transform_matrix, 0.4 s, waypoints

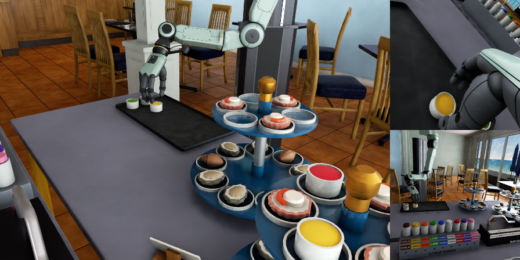R 152 -522 70, 0 0 -100, 83 -56 0, 65, tips 19 14 148, 31 98 150, 8 98 150, -13 49 79. Base. Camera 1436 -491 517, -90 9 -43, 10 100 1
matrix: 0.562 0.827 0.005 0.152 0.827 -0.562 0.000 -0.522 0.003 0.004 -1.000 0.070; gripper: 0.065; thumb: 0.019 0.014 0.148; index: 0.031 0.098 0.150; middle: 0.008 0.098 0.150; ring: -0.013 0.049 0.079
base: 0.000 0.000 0.000

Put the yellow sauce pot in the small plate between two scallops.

matrix: 0.564 0.826 0.000 0.152 0.826 -0.564 -0.003 -0.523 -0.003 0.002 -1.000 0.068
